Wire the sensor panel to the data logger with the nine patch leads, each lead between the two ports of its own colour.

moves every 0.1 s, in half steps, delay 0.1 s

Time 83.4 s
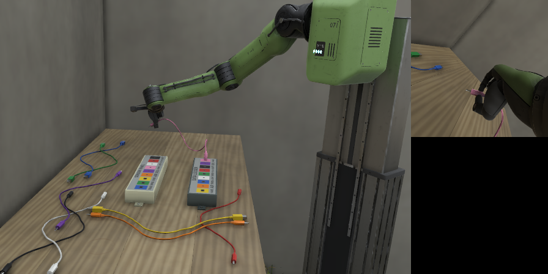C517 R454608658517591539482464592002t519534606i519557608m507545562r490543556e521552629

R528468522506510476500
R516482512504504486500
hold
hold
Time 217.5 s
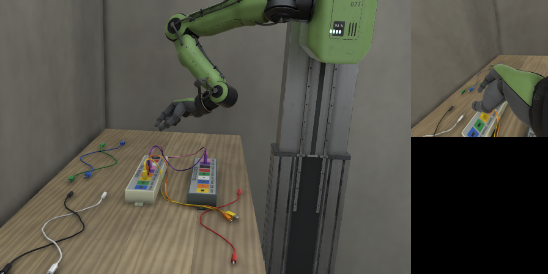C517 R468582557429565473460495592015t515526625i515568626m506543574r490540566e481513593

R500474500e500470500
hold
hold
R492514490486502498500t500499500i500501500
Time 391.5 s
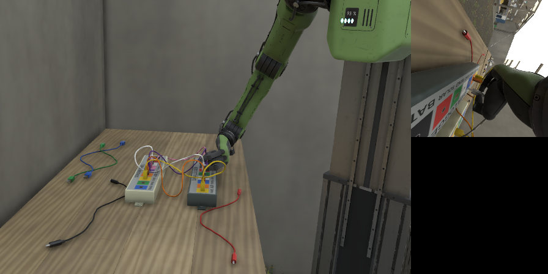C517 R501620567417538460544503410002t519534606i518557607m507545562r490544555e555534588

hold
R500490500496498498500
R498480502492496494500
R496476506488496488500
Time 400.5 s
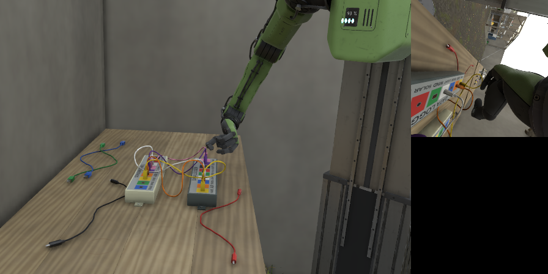C517 R510604571429537440564498423014t517526606i517567607m506543574r490540566e553522596

R514430504488472496500
R508458502494482496500
R504482500
R500494498500496500500
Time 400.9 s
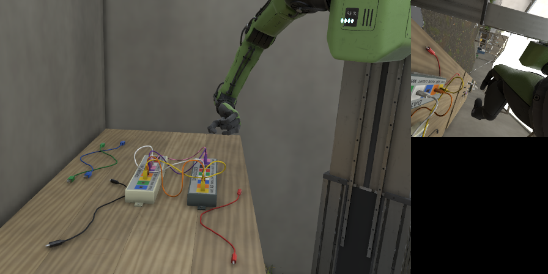C517 R513591571443535426577492437014t517526606i517567607m506543574r490540566e546511599

hold
R500500500500500500500
hold
R498500496
R480490478498492498500
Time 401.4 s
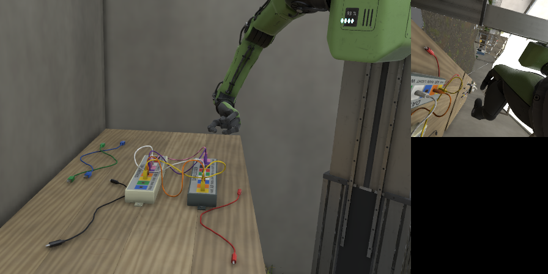C517 R513591571443535425577492437014t517526606i517567607m506543574r490540566e545510599

R460480456500482494500
R435482435508476494500
R419492421516476496500
R411502415520484500500
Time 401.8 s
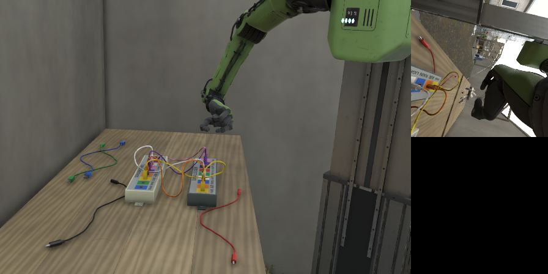C517 R505588562453538420584490446014t517526606i517567607m506543574r490540566e535506598

R413510415522494504500
R415514417524502508500
R415514419524508512500
R417512423522514514500
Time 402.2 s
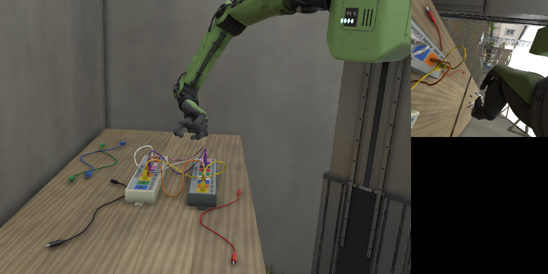C517 R486590544457550425587501451014t517526606i517567607m506543574r490540566e519501592

R423510427520520514500
R429508435518526514500
R438506441514532512500
R444504446508538512500
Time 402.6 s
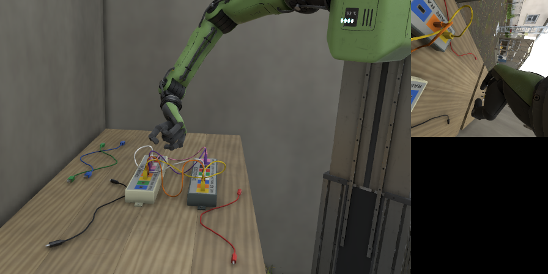C517 R468592528442556440579517441014t517526606i517567607m506543574r490540566e513499588

R448502452502544510500
R452502454494550506500
R454504456488554504500
R458506458484556500500
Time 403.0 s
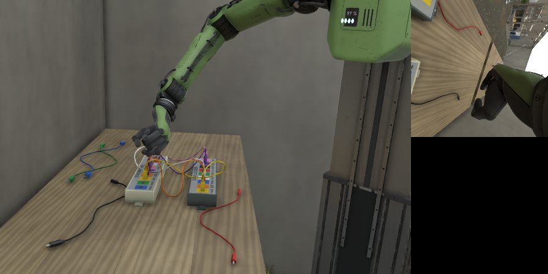C517 R456592518423552463555524420014t517526606i517567607m506543574r490540566e516507588

R460508458482556496500
R462510458480556494500
R462510456480554490500
R462510454480554486500
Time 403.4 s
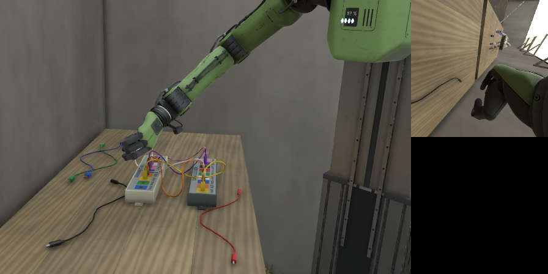C517 R446593511415551491517512402014t517526606i517567607m506543574r490540566e525526583

R464506454480552484500
R466496456482546484500
R470486460486540484500
R478478468490532488500
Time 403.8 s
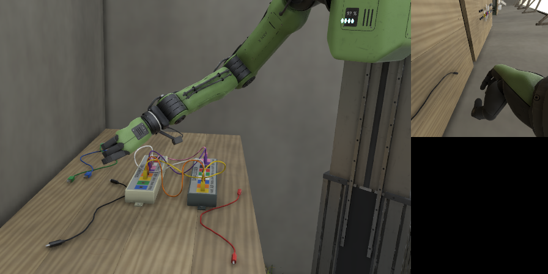C517 R438594502422561515479497402014t517526606i517567607m506543574r490540566e528542569

R486476478494520492500
R492482490496510496500
hold
hold
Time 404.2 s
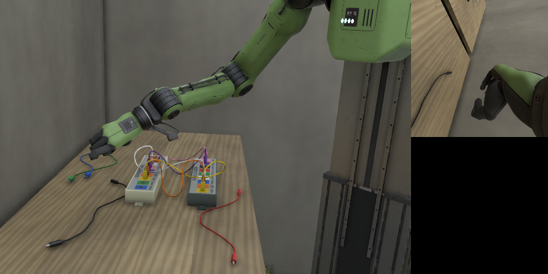C517 R435591498430567524462494408014t517526606i517567607m506543574r490540566e526546562

R500500500
hold
B500500505
B500500515
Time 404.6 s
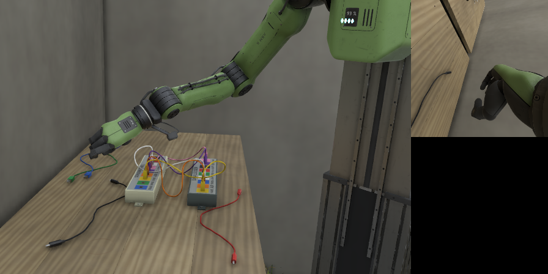C517 R435590498430567524462494408014t517526606i517567607m506543574r490540566e525545562

B500500528
R500500496 B500500539
B500500548
B500500556
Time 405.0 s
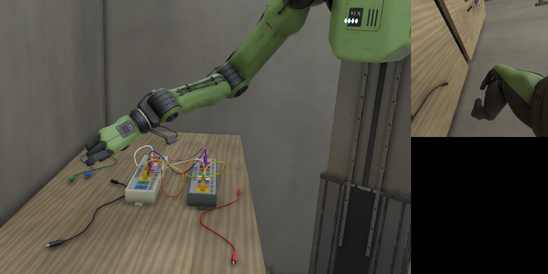C517 R436590482428567517471493405014t517526606i517567607m506543574r490540566e521546556

R502500498 B500500563
B500500569
B500500574
B500500577
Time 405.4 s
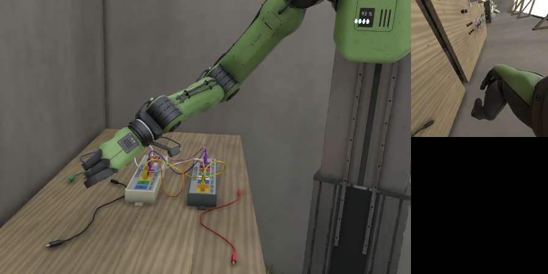C517 R444590449426567503490494401014t517526606i517567607m506543574r490540566e514546539

B500500578
R502500498 B500500578
B500500577
R500498500 B500500574
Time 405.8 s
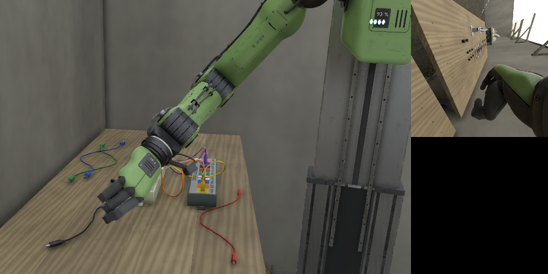C517 R462591412427567485514494401014t517526606i517567607m506543574r490540566e508546516

B500500569
B500500562
R500500502 B500500554
B500500545
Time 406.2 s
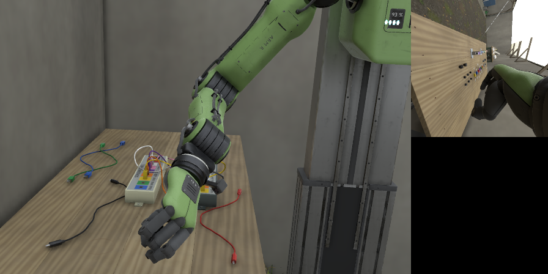C517 R484590385432567471534494406014t517526606i517567607m506543574r490540566e508546495

B500500536
R498500502 B500500526
B500500515
R498500502500500500500 B498500505
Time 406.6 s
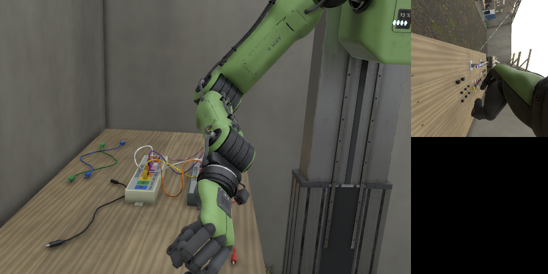C517 R496590373435567464543494410014t517526606i517567607m506543574r490540566e510546484

B490500500
B478500499
B466500499
R500494510 B455500499
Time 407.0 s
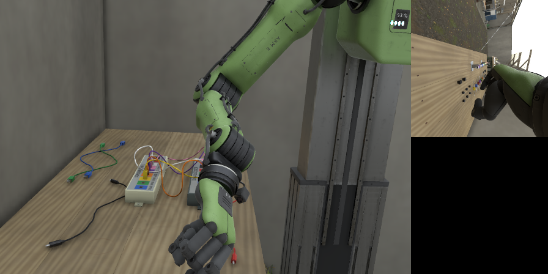C517 R496591378435567464543494410014t517526606i517567607m506543574r490540566e509546488

B446500500
B440500500
B437500500
B438500500
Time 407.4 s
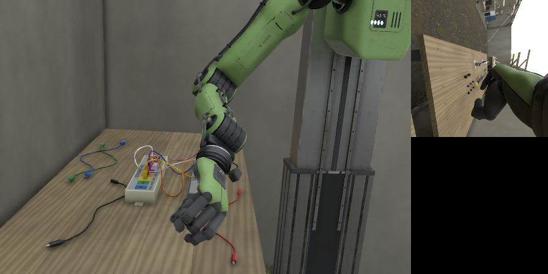C517 R494590403435567464543494410014t517526606i517567607m506543574r490540566e508546510

B441500500
B446500500
B454500500
B465500500
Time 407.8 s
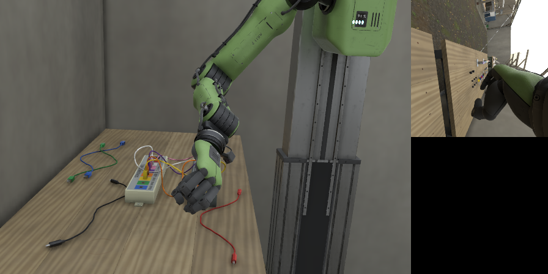C517 R493590429435567464543493410014t517526606i517567607m506543574r490540566e506546536

B476500500
B489500500
B498500496
B501500488
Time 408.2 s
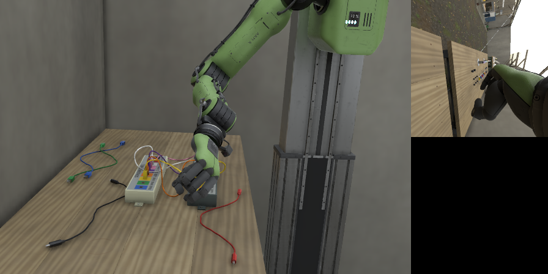C517 R492590438435567464543493410014t517526606i517567607m506543574r490540566e505545547

B501500476
R498500504 B500500465
R496498508 B500500455
B500500447
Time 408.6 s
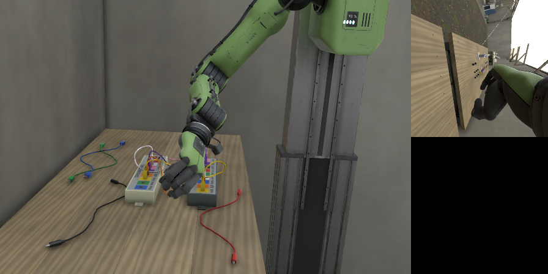C517 R482591446432567470536494407014t517526606i517567607m506543574r490540566e504546553

B500500439
B500500433
R500500500 B500500428
B500500425
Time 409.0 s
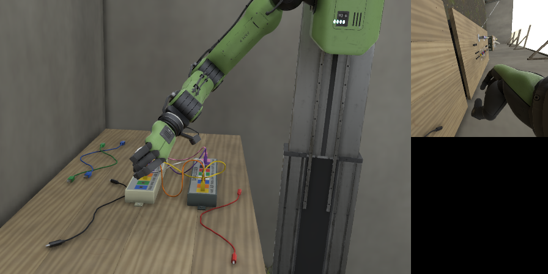C517 R460590471428567483517494402014t517526606i517567607m506543574r490540566e503545571

B500500422
R500498502 B500500420
B500500422
B500500424
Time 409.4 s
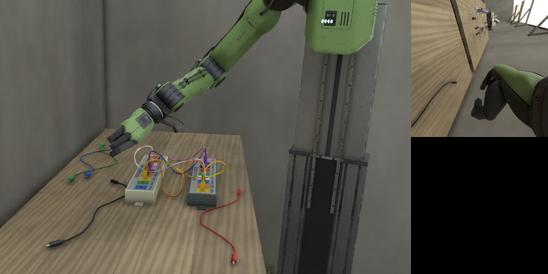C517 R441590508426567501494494400014t517526606i517567607m506543574r490540566e506545595

B500500428
B500500433
R500500498 B500500440
R500500496 B500500448
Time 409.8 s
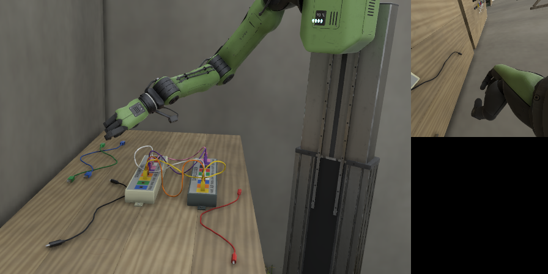C517 R432590544428567516473494404014t517526606i517567607m506543574r490540566e514545615

B500500457
B500500466
B500500476
R500498496 B500500487
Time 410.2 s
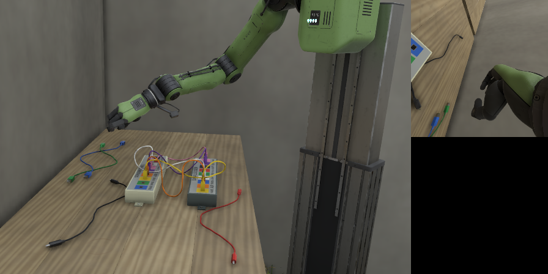C517 R430590565430567525461494408014t517526606i517567607m506543574r490540566e521545627

hold
R500500496
hold
hold
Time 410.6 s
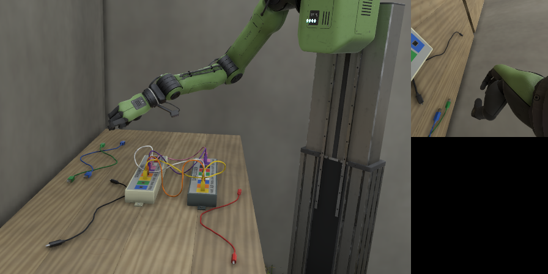C517 R430590566431567526460494409014t517526606i517567607m506543574r490540566e523545628

hold
R502522508498508494500
R504548514496514488500
R504566512494518484500
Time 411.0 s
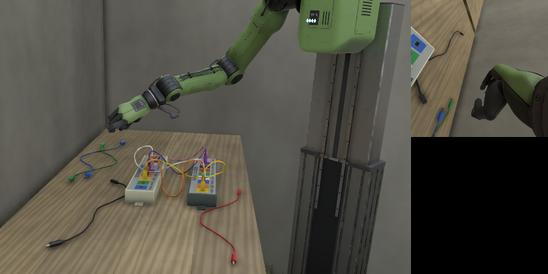C517 R431594568434570528456494410014t517526606i517567607m506543574r490540566e523546627

R502572506494518484500
R500564502496516486500
R500548500498512490500
R502524500498506494500
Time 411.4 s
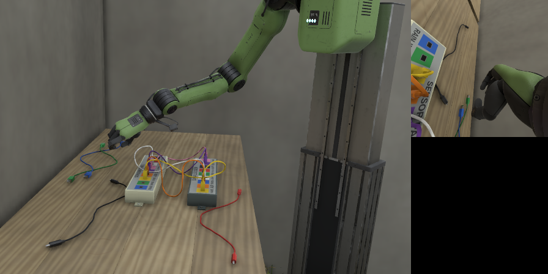C517 R431608569446577533445496417014t517526606i517567607m506543574r490540566e525551620

R502506500
hold
hold
R496508504500496502500
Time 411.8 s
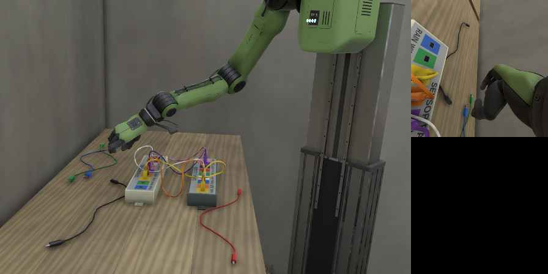C517 R432610569447578533443496418014t517526606i517567607m506543574r490540566e525552617

R492518506500492506500
R490528508500490506500
R488538510498492506500
R490546508
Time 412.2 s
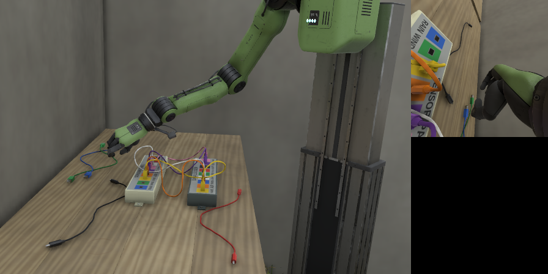C517 R430615571443576530448494415014t517526606i517567607m506543574r490540566e525553617

R492550506498500500500
R492550504498506496500
R494550504500510492500
R498550502500512490500
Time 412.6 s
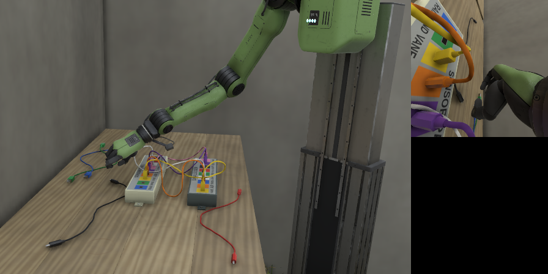C517 R428626572444578529447494416014t517526606i517567607m506543574r490540566e524554611

R498546502500512490500
R498536500500510490500
R500526500502508492500
R502520498502506494500
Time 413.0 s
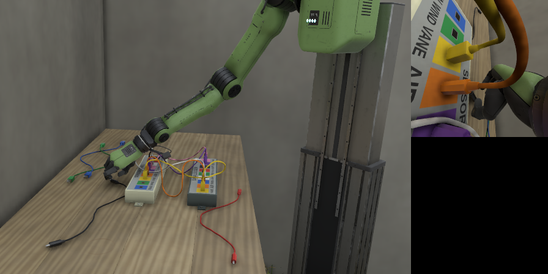C517 R428635573453581534440498420014t517526606i517567607m506543574r490540566e520555601

R502514500500504496500
R500512500
R500514500500502498500
R500514500
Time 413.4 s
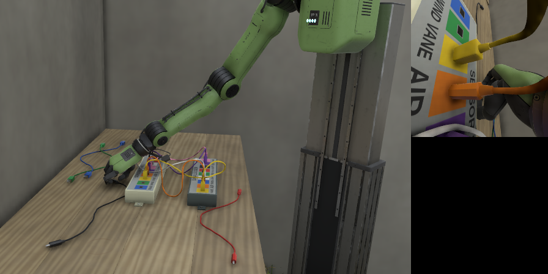C517 R428639573456583535438500422014t517526606i517567607m506543574r490540566e518554597

R500512498500500500500
hold
hold
Rt500504501i500497501
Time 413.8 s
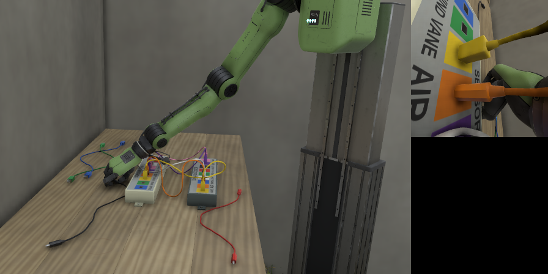C517 R428640573456583535438500422014t517526606i517567607m506543574r490540566e516554594

Ri500496501
Rt501504500i501496500
Rt501503500i501495500
Ri501495500
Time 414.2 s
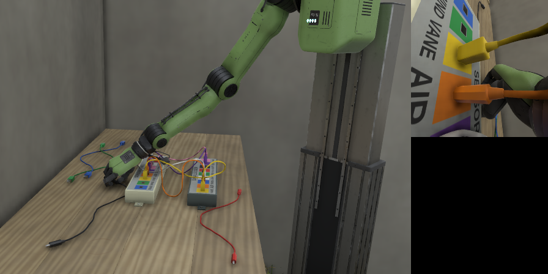C517 R428640572456583535438500422008t517530606i518564607m506543574r490540566e516554594

Rt500502500
Rt500502500i500495500
Rt500503500
Rt500503500i500496501
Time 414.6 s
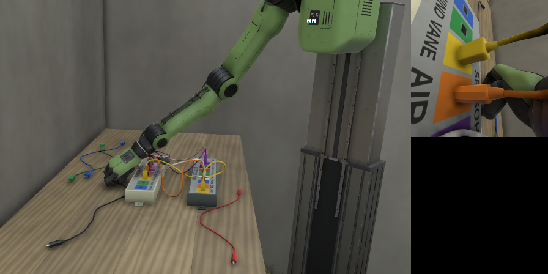C517 R428640572456583535438500422003t517533606i518559607m507543574r490540566e516554594

Rt501500499i500499499
R502506504t501503498i501497498m500500498r500501498
Rt501506496i501494496m500500497r500500497
Rm500500497r500500497
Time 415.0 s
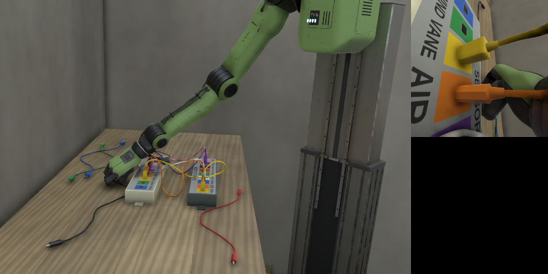C517 R428640572456583535438500422002t517534606i519558607m507543573r490541565e516554594

Rt501506498i501493498m500500497r500500497
Rm500500497r500500497
Rm500500497r500500497
Rt501507497i501493497m500500497r500500497
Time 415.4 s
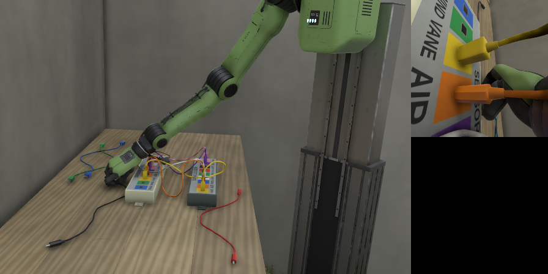C517 R428640572456583535438500422002t517534606i518558607m507543569r490540561e516554594

R502504504t501509496i502491496m500500497r500501497
R500500504500498502500t502515492i503486492m500500497
R498494504500496504500t503518490i504483490r500501498
R496484504500494506500t503519489i504482489m500501498
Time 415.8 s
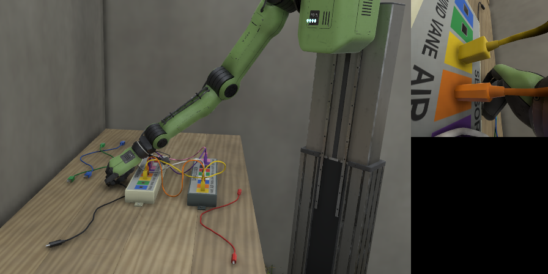C517 R428640572455582534438499421002t517534606i518558607m507543565r490541558e517554595

R492472504500492508500t502515492i503485492m500501498r500501498
R486458506500490512500t501511494i502490494m500501498
R476444512500488516500t501509495i502491495m500501498r499501499
R468436526502488518500m500501499
